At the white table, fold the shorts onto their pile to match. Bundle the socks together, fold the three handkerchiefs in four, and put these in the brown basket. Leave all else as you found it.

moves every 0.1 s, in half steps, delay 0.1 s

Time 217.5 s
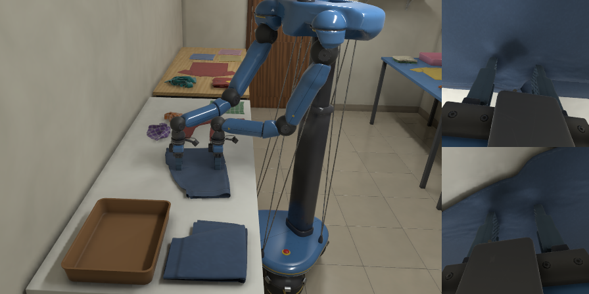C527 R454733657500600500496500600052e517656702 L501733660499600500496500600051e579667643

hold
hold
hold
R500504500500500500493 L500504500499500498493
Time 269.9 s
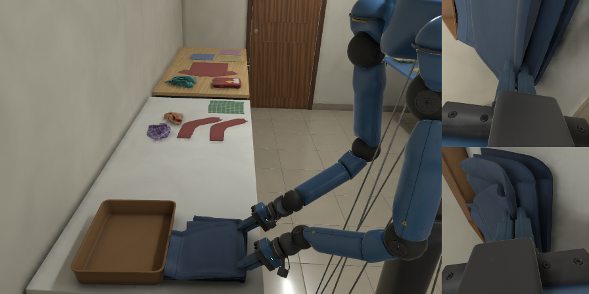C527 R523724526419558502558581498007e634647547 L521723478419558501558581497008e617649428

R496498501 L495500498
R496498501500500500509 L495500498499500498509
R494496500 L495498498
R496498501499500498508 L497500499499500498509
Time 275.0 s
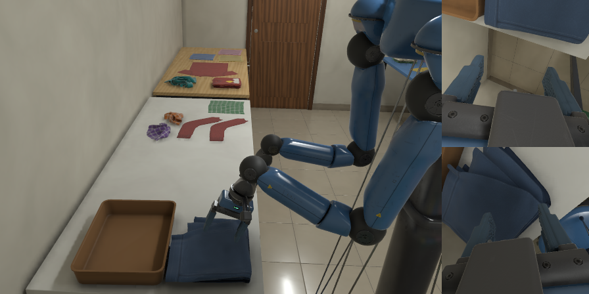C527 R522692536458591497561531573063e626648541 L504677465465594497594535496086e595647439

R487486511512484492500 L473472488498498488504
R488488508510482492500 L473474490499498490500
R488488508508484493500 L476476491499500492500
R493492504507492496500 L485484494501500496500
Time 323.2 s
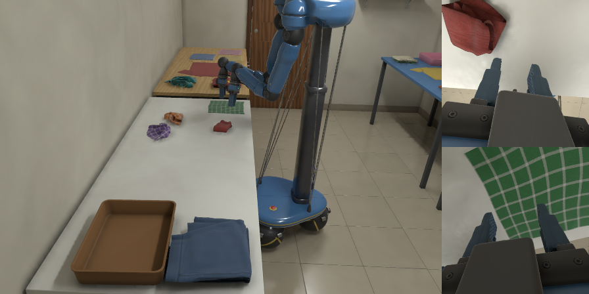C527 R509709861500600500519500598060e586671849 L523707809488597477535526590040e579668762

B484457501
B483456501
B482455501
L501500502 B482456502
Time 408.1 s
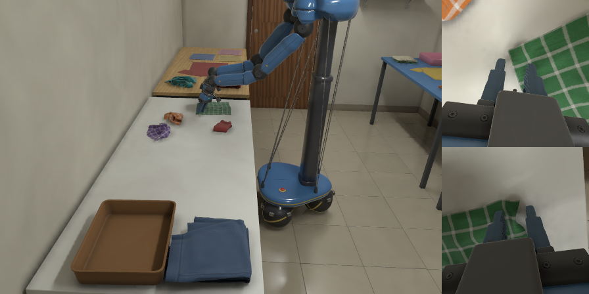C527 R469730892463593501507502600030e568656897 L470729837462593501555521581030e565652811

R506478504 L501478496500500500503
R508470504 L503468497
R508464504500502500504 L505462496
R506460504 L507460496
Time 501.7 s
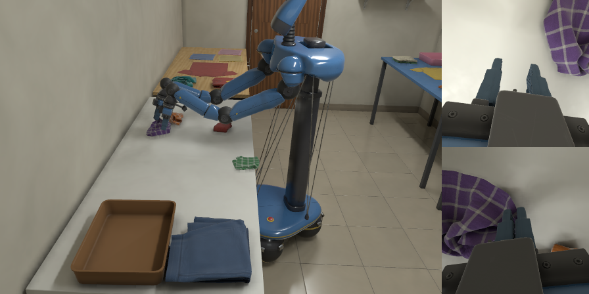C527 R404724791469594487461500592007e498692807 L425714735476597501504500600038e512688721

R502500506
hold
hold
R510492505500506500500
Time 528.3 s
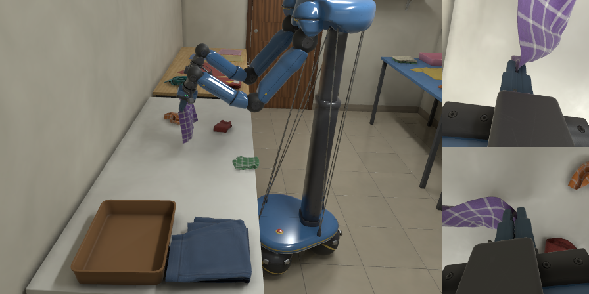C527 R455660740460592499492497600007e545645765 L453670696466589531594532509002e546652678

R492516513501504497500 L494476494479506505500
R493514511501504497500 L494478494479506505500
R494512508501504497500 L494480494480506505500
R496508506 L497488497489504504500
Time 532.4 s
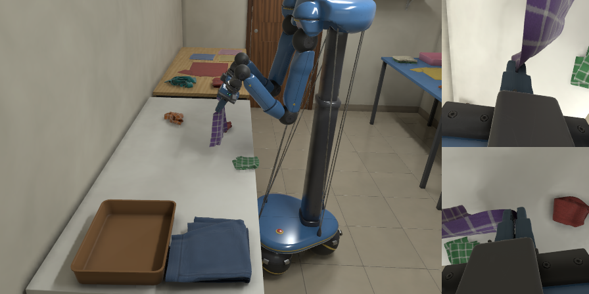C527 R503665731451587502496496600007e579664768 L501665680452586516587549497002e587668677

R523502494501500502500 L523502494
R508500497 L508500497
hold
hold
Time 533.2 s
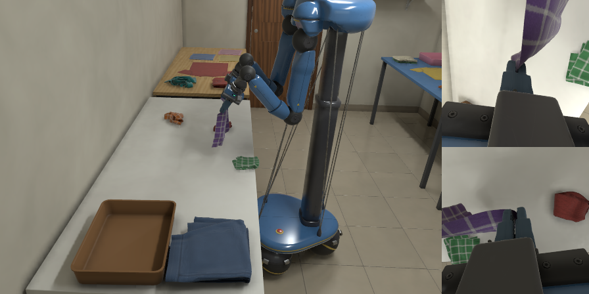C527 R508665730450587502496495600007e583665769 L506665679451586516587550497002e593669678

hold
hold
hold
hold
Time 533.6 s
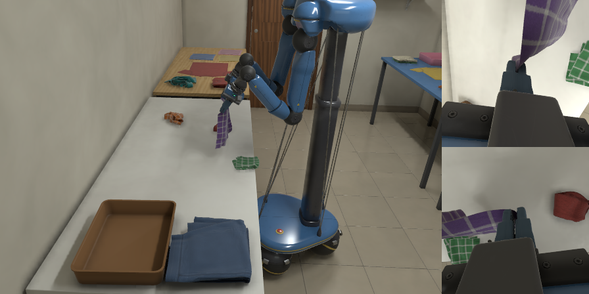C527 R508665730450587502496495600007e583665769 L506665679451586516587550497002e593669678

hold
hold
hold
hold
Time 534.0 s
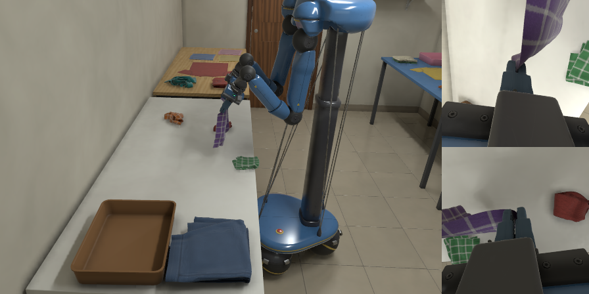C527 R508665730450587502496495600007e583665769 L506665679451586516587550497002e593669678

hold
hold
hold
hold
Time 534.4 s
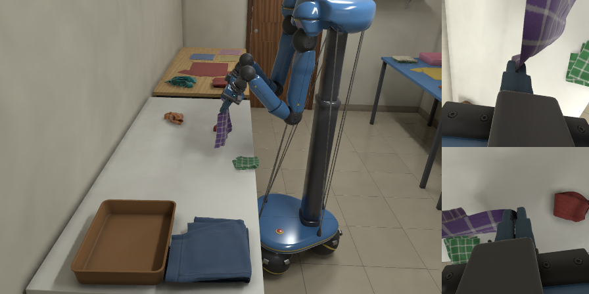C527 R508665730450587502496495600007e583665769 L506665679451586516587550497002e593669678

hold
hold
hold
hold
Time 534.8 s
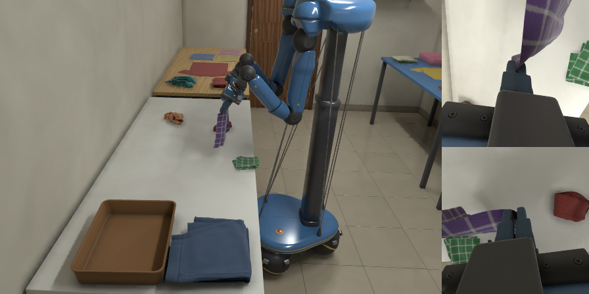C527 R508665730450587502496495600007e583665769 L506665679451586516587550497002e593669678

hold
hold
hold
hold
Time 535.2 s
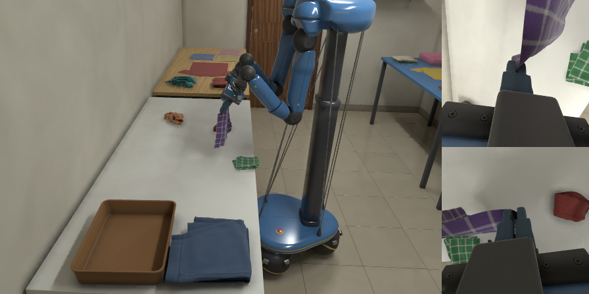C527 R508665730450587502496495600007e583665769 L506665679451586516587550497002e593669678

hold
hold
hold
hold
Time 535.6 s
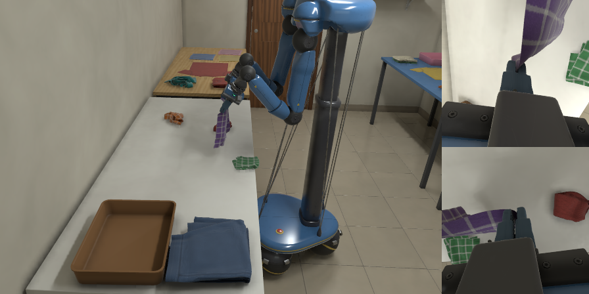C527 R508665730450587502496495600007e583665769 L506665679451586516587550497002e593669678

hold
hold
hold
hold
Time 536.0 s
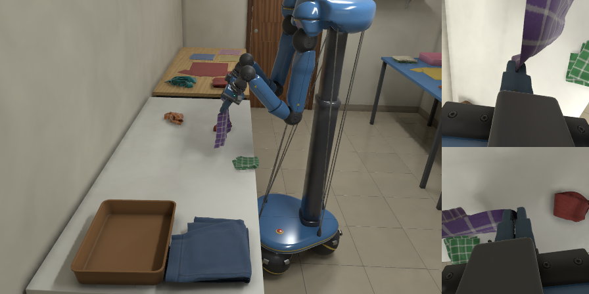C527 R508665730450587502496495600007e583665769 L506665679451586516587550497002e593669678

hold
R501514502499500498500 L501514502
R501528504 L501528504
R504534505499500498500 L504534505501500497500
R504534505499500498500 L502532506
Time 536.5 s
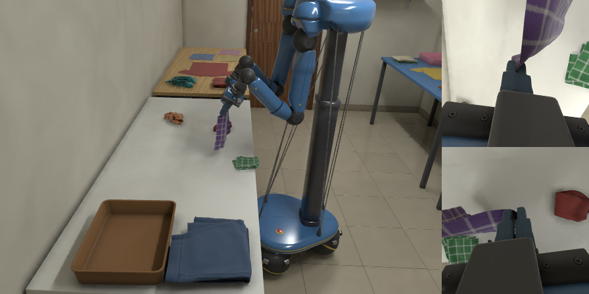C527 R508669730451587502496495600007e584666771 L506669679451586516587550497002e596669678

R500534506499500498500 L500532506499500498500
R498532507499500498500 L501532508499500498500
R498530513499500496500 L498530513499500496500
R496526518499500496500 L496526518
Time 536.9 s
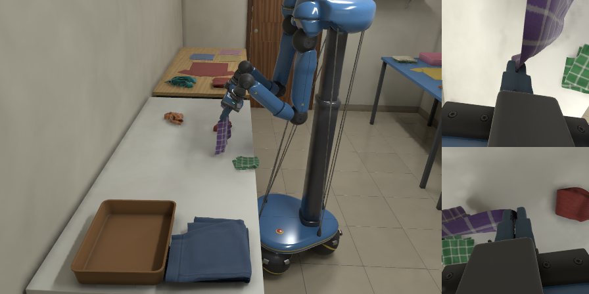C527 R508677732453588502496496600007e588667774 L506677681453587516588548497002e600669679

R492520526501500496500 L492520526501500496500
R489516531 L488516532
R485516537501500496500 L484516535501500496500
R483516537 L483514537
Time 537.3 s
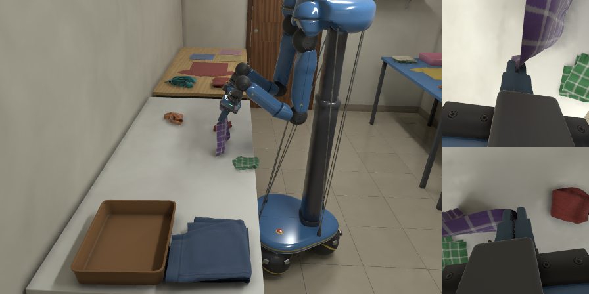C527 R506681738455589502496496600007e589667777 L504681687456588516589545497002e600669679

R478516535499500496500 L479516537501500496500
R474518530500500494500 L474518530500500494500
R470520523500500494500 L470520523500502494500
R463524517500500494500 L463524517500502494500
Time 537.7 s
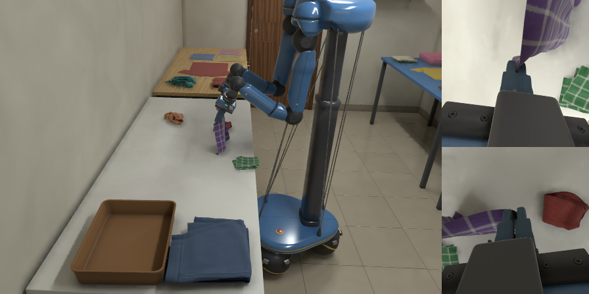C527 R501685745459591502496496600007e588667778 L499685694460590515591541497002e594669679

R460526514500500494500 L460526514500500494500
R458526512500500494500 L460528512500500494500
R458528512500500494500 L457528510500500494500
R457528510500500494500 L457528510500500494500
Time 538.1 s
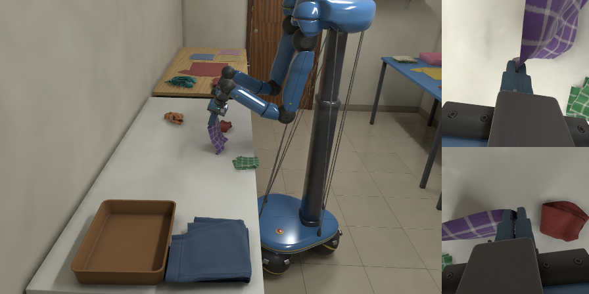C527 R492691748464593501495497600007e582666777 L490692697465592516593536496002e585668680

R459528510499500492500 L457528510500500494500
R459530510500500494500 L459528510500500494500
R460532507500500494500 L460532507500500494500
R464534506500500494500 L463534504500500494500
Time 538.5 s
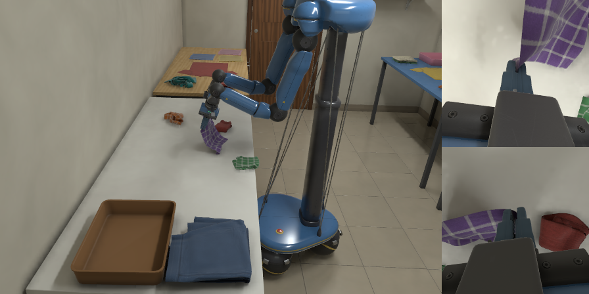C527 R482698751469595501495497600007e574664776 L480698700470594516595531496002e575666681

R467536503501500496500 L465536502498500494500
R468536500501500496500 L468536500498500494500
R468534500498502494500 L469536502501500496500
R469534502498502494500 L469534502501500496500
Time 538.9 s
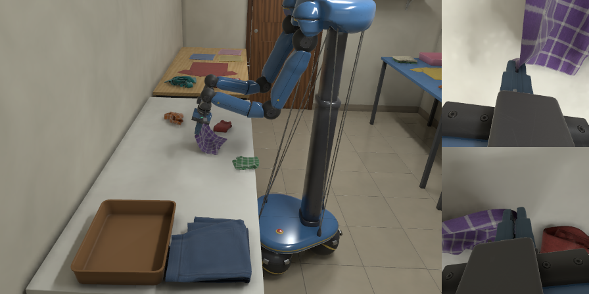C527 R475707751474597501495497600007e566660775 L472707700474595515596527496002e567663682

R469534502501500496500 L470534500500500494500
R471534501501498496500 L470532500
R473532501499500496500 L471530501499500496500
R473530501499500496500 L473530503499500496500
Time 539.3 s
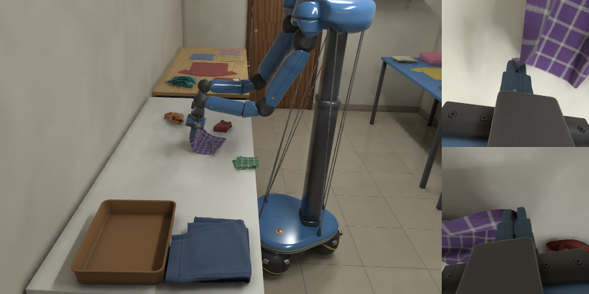C527 R468715751478598501495498600007e558656773 L465714700478596515597523496002e559660683

R475528502501500496500 L477530501501500496500
R477528501 L477528500501500496500
R478528499499500498500 L477526500
R478526499499500496500 L479526501499500498500
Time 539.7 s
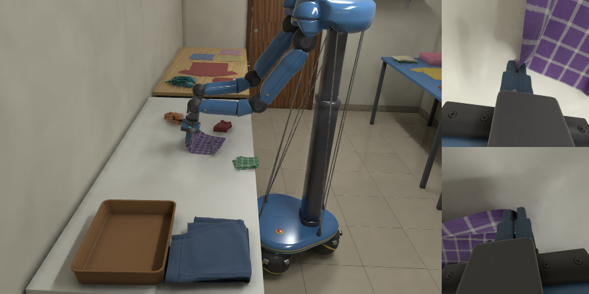C527 R462721752481598501495498600007e551651772 L460721701481597515598520496002e551656684

R479526501 L482526502499500496500
R479526501499500498500 L480526503501500496500
R479524501499500496500 L479526501
R482522502 L483522500499500498500
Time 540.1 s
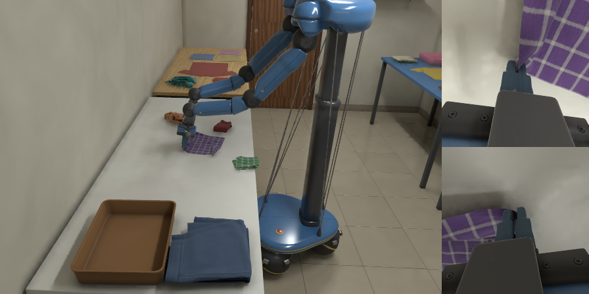C527 R457727752483599501495499600007e541644770 L455727701484598515598517496002e543650684

R490514501 L489514499499500498500
R498504501502500499500
hold
hold
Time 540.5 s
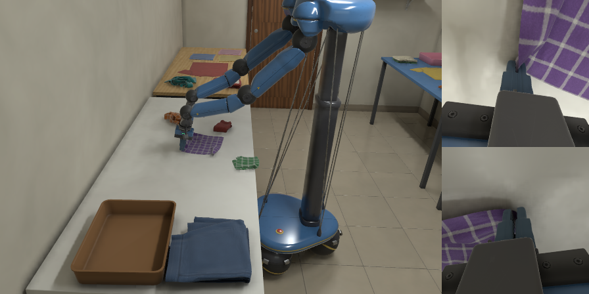C527 R455730752484599501495498600007e533634769 L453730701485598515599516496002e537645685

hold
hold
hold
R492502501499500509500 L492502501501500504500
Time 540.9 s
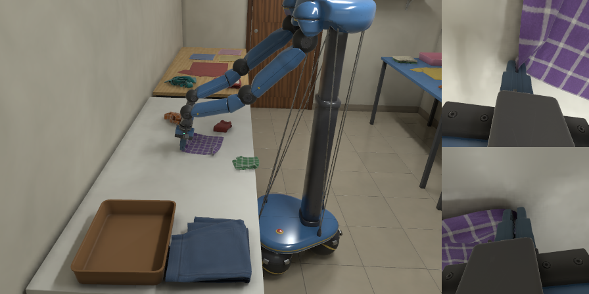C527 R455730752484599501495498600007e533634769 L453730701484598515599516496002e537645685

R484504501500500517500 L483502500503500508500
R480506503501500523500 L475502502504500511500
R475504502501500527500 L473504503503500514500
R476506504500500525500 L475504500503502514500
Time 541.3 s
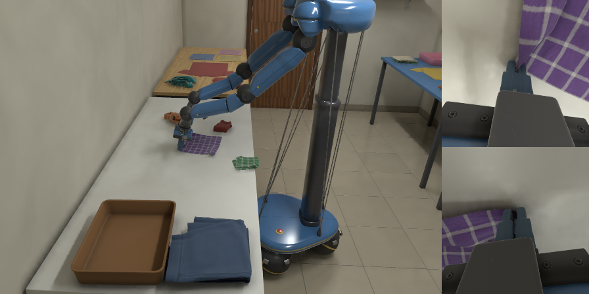C527 R452731752471596501495497600007e538639770 L449731701478596517597523497002e536644684

R480504503501500521500 L478502499504502511500
R487500500 L487500500503500508500
R497500499501500504500
R500500500
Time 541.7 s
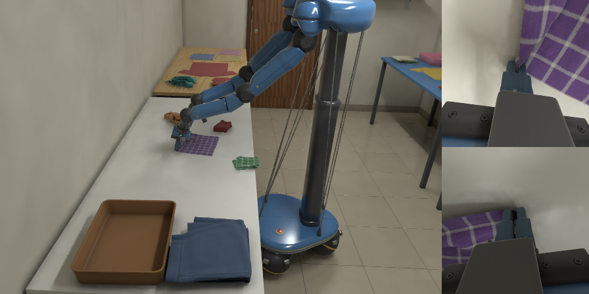C527 R448731753460592502496496600007e542644770 L445731701472594519595530497002e535643684

hold
hold
R499500504 L497500499501500502510
R499500509500500500505 L493500498499500504509
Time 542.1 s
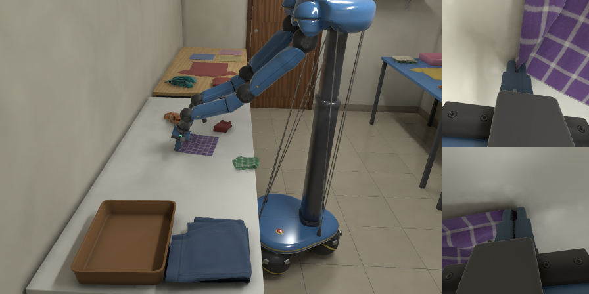C527 R448732753459591502496496600007e542644770 L445731701471594519595530497002e535643684

R499498509 L492498496499500504500
R501500508500500500511 L492496496500500506515
R501500508 L493496498500500506500
R499498509500500500506 L493498498500500506511
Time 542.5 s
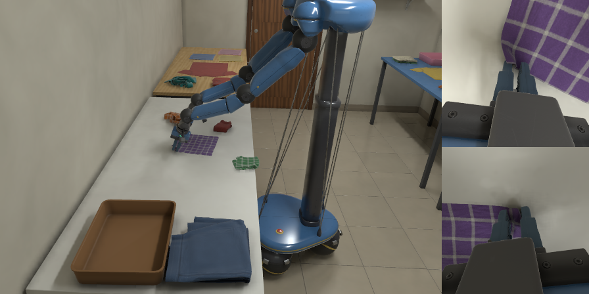C527 R448732755459591502496496600018e542644771 L444731701467593519594534497011e535644684

R499498509 L490498497500500506500
R499496509500500500503 L492496496
R498488511 L493490498501500502500
R498476513 L493484498501500502504
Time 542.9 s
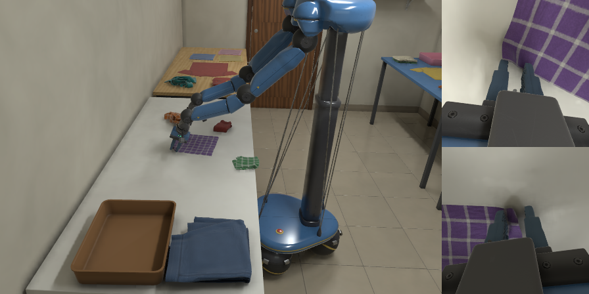C527 R447731757459591502496496600027e542645772 L442730700464592519593537497022e536644683

R502468512501496497500 L495482498
R507466508503492497505 L497480497
R510464503504488494500 L499480498
R515464499506484492500 L502480499500500500503
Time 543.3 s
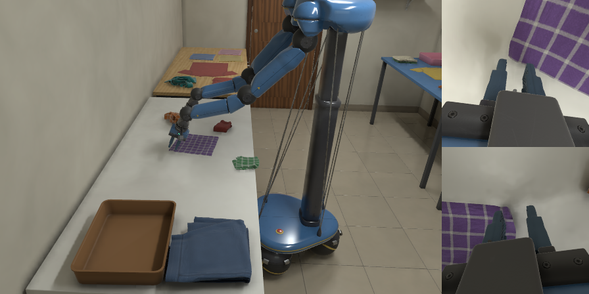C527 R448724759461592502491495599032e546648774 L441726700464591519593537497026e537645683

R514464497508480493500 L506480500
R518472496508478493503 L510478499
R519482494508474491500 L513474500
R518490492508470493500 L515474499500500500503
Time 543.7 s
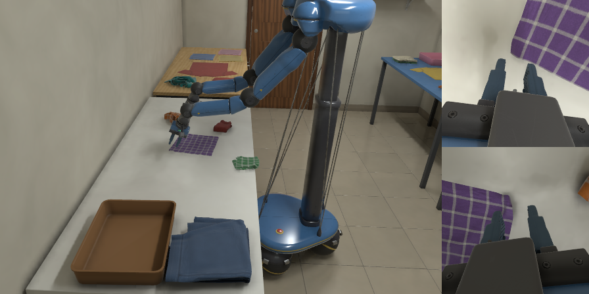C527 R452717758466594501475490596035e548650775 L442722699464591519593537497029e540648683

R518494492506468494500 L515476501
R519496494506468494500 L517480500
R521496493508468493500 L523484499497500497500
R523496492508466493503 L527488497493498492504
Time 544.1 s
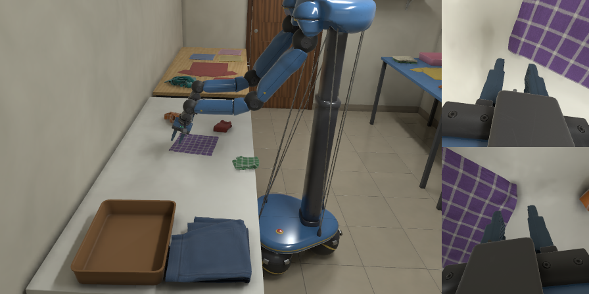C527 R456716757471596499452487587035e550651775 L446717699464591519593537497032e546652682

R521496493508466493500 L530494496492498490500
R519496494508468493504 L532496495492498490500
R519496494508470493500 L533496497492498488500
R519496494507470496500 L531496498492498488503
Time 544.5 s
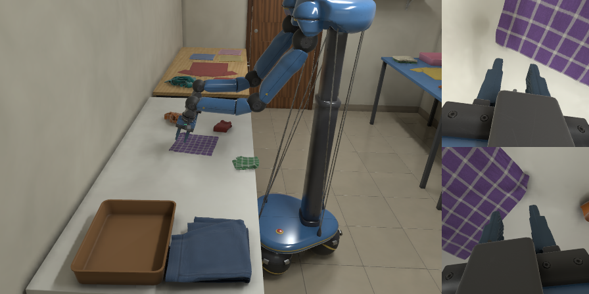C527 R460715755477597498431485571039e551652774 L453715698471595512595530496036e549654683

R519496494507470496500 L529496499492498490500
R519498494506472494500 L528498497495498491500
R515496495506474494500 L527498497495498491500
R515496495507476496503 L525498498493498492500
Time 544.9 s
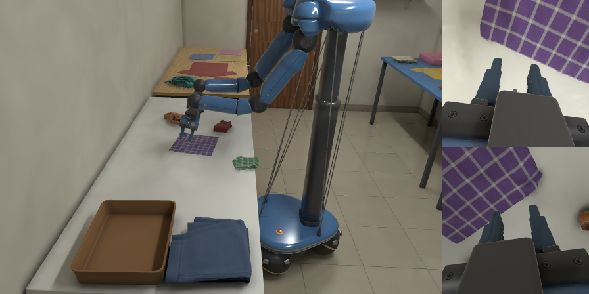C527 R464715754481598499416485553039e553653774 L459715698478597507597523496039e551656684

R515496495505476496500 L523496499493500492500
R515498495504478494500 L523498499496500493503
R511496496505480496500 L523498499496498493500
R511496496505482496500 L520498497496498493500
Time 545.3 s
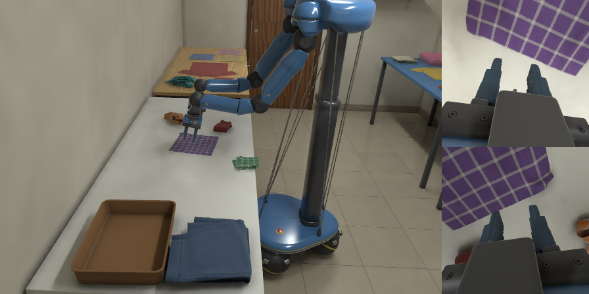C527 R467714753485599500408486536042e553653773 L464714697483599503598517496039e553657685

R508498497503488497500 L512498498
hold
hold
hold
hold
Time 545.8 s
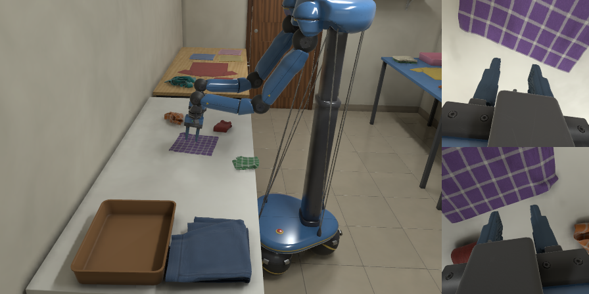C527 R468714752486599501405487529042e553653773 L466714697486599501599514496042e554657685

R504512499501496497500 L499512504499502496500
R508526497500492494500 L498526507499506492500
R509534495499492492500 L496532508499508490500
R511538494501490489500 L494536508499508490500
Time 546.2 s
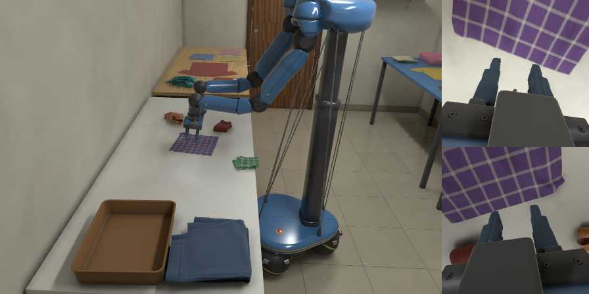C527 R470718752490599500404490526042e553653773 L466718698490599501599510493042e552656686

R512540492500488487500 L495540510499510490500
R510540492501488489500 L495542510499510490500
R509540497501490491500 L497540510499508492500
R508538497500494494500 L498538507500506494500
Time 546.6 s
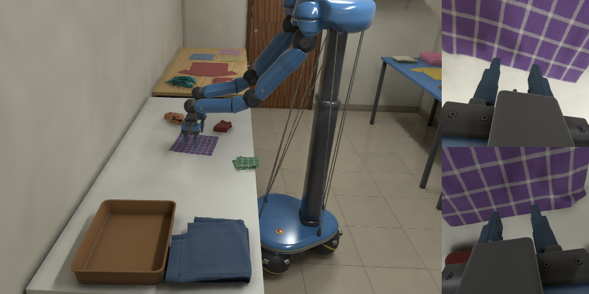C527 R472727750498600500402498517042e548649771 L465727700498600500599502487042e544650687

R504534499 L499534503
R502528499 L500526500
R500514500 L502516499
R500504500 L500504500
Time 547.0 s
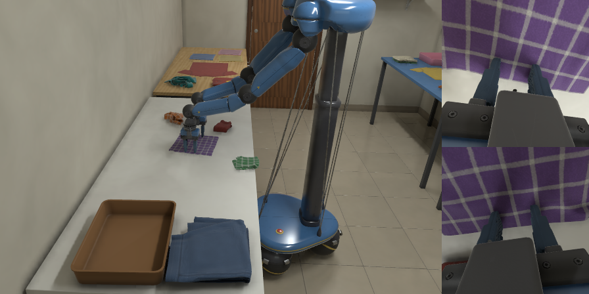C527 R472734750500600500401500516042e544646770 L464734701500600500599500485042e538646688

R502502499
hold
hold
R500502500500498500490 L502502499500500500490
hold
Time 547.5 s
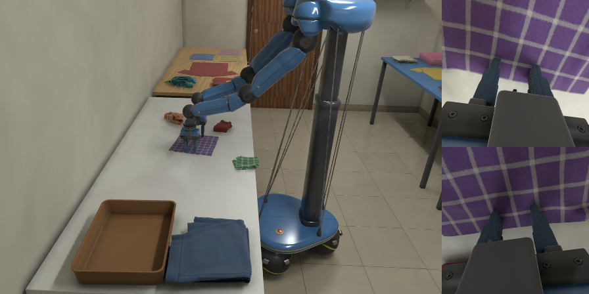C527 R472734750500600500401500516042e544645770 L464734701500600500599500485042e538645689

hold
hold
R500502500500500500497
hold
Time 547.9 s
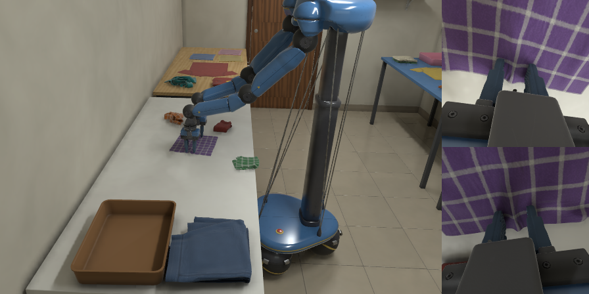C527 R472734750500600500401500515032e544645770 L465734701500600500599500485032e538645689

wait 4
R500502500500500500503
hold
hold
hold
R501502502500500500497
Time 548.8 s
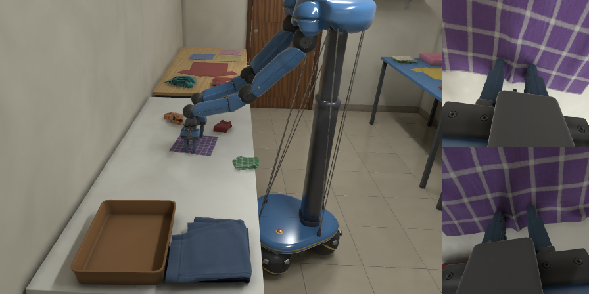C527 R472734750500600500401500515032e544645770 L465734701500600500599500485032e538646689

hold
hold
R500502500499500498509
hold
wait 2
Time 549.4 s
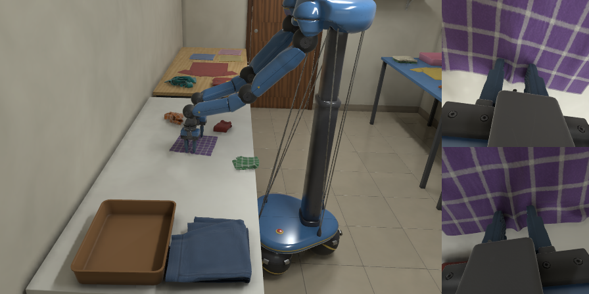C527 R472734750500600500401500515032e543645770 L465734701500600500599500485032e538646689

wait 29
R500502500500500500490 L500502500500500500490
hold
hold
hold
R502502499500500500497 L500502500500500500497
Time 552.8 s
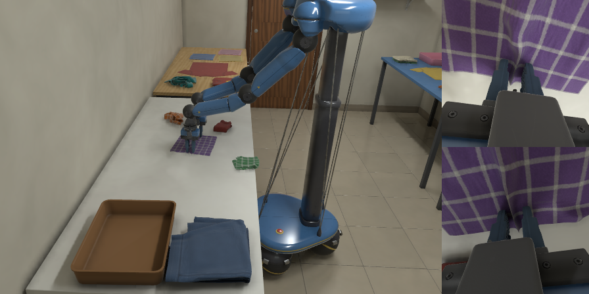C527 R472734750500600500401500515022e543645770 L465734701500600500599500485022e538645689

hold
hold
R500502500500500500492 L500502500500500500490
hold
